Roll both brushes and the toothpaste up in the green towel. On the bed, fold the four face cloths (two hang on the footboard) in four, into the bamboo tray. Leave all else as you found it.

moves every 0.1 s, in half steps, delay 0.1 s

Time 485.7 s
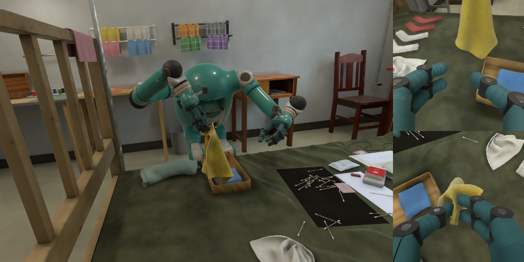C518 R504558451543590488480497402001t500487646i512505648m488506647e431537506 L565582472428551453454516588030t500524646i512477647m488477646e613589564

R487484508486468512500 L489498510499502506500
R487484508486470512500 L489498510501500506500
R489486508484470513500 L489498508501500506500
R489486508484470513500 L491496507501502506500
R489488506486468512500e494484503 L491496507501502506500
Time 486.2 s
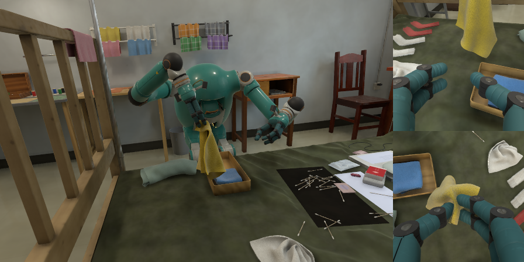C518 R500554453536592486509482402001t500487646i512505648m488506647e431534506 L563581474424546454454513588030t500524646i512477647m488477646e611591566

R489490506486468512500 L491498507501502506500
R491490507486470512500 L491498509499500506500
R493492507484470513500 L489498510499500506500
R493492505484470513500 L489496508501502506500
R493494505486470512500 L489496508501502506500
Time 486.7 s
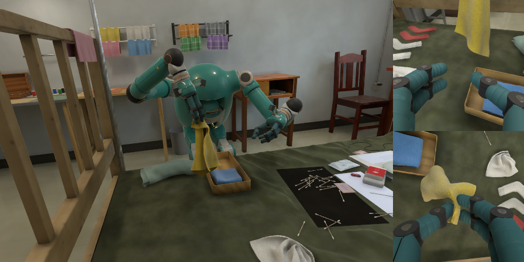C518 R497552455530594482539471413001t500487646i512505648m488505647e429531507 L560581476422542455455511589030t500524646i512477647m488477646e610593567

R493496505485468508500 L491496507501500506500
R493498505485468506500 L491498507501500508500
R493498505484468504500 L489498510499502508500
R493496505484466502500 L487498510499502506500
R493496505486466502500 L487496510501502506500
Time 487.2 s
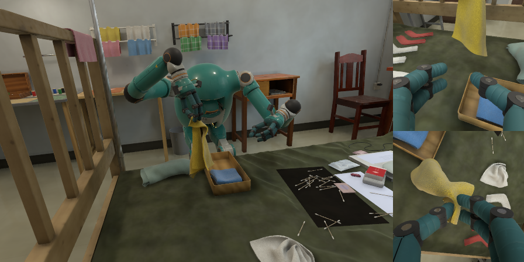C518 R496551456531592478565462434001t500487646i512505648m488505647e425531509 L557580479419537455455508589030t500524646i512477647m488477646e609596569

R495498505486468504500 L489496510501502506500
R494498503484468504500 L491496509501500506500
R494498503484466504500 L489496508501500506500
R496498503486466504500 L489498508501502506500
R496500501486468504500 L491498507499502506500
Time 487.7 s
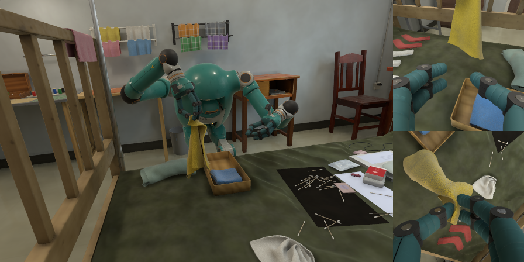C518 R494550457535590475581458460001t500488646i512505648m488505647e422532510 L554579481416534456455505589030t500524646i512477647m488477646e607597570

R496500501484468502500e483498509 L491498507499500506500
R498500502484468500500 L491496507501500506500
R500500502484468500500 L491498507501502504500
R500500500484468500500 L493498507501502504500
R498500500484466500500 L493498507501500504500
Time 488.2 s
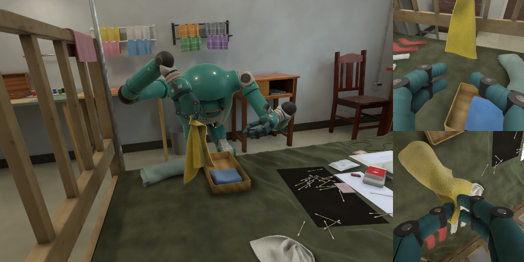C518 R494550457542587474589455496000t500488646i512505648m488505647e417533513 L551578483414529458456502590030t500524646i512477647m488477646e606599572

R498500500484466500500 L493498505501500504500
R500500498484468498500 L493498505501500504500
R500502498484468498500 L493498505501502506500
R498502500484470500500 L495498505
R498500500486474500500 L495500505499500504500
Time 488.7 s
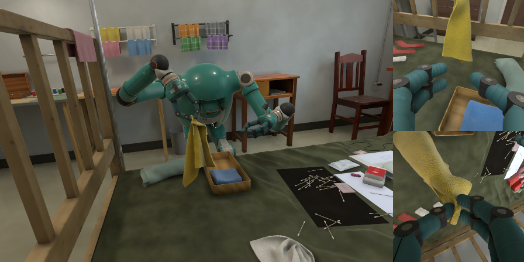C518 R494550457551583475585457529000t500488646i512505648m488505647e414536515 L550577485413526458457500590030t500524646i512477647m488477646e604601573

R500500500490480499500
R500500500494486499500 L498500502500500502500
R500500500496494501500
R500500500
hold
